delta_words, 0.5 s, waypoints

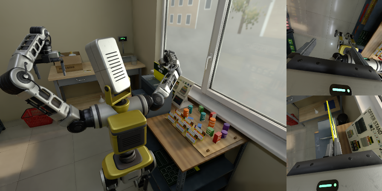R 176 455 1440, -27 71 65, 92 0 38, 3. L -494 290 774, 0 100 0, 91 0 42, 110. Base. Camera 874, 0 48 88, 100 0 0

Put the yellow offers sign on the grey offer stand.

R down 1 near 1 tipaway 0 open 21 L right 0
